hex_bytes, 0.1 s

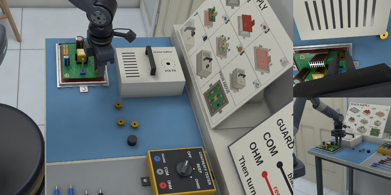R -34 846 845, 1 100 0, 39 0 -92, 18. Base. Camera 886, 10 74 66, 99 -13 0

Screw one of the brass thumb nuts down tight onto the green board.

8008017F47FB805888B21800800800
